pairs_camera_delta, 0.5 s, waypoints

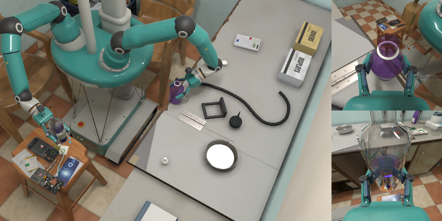R -453 105 1460, 71 71 -2, -63 62 -46, 58. L 45 -94 1668, -82 54 20, -39 -78 49, 69. Camera 1403, 5 -55 -83

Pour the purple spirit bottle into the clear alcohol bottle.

R: position x=+0 y=+0 z=+0 grip=-10 | L: position x=-1 y=+1 z=+1 grip=+27
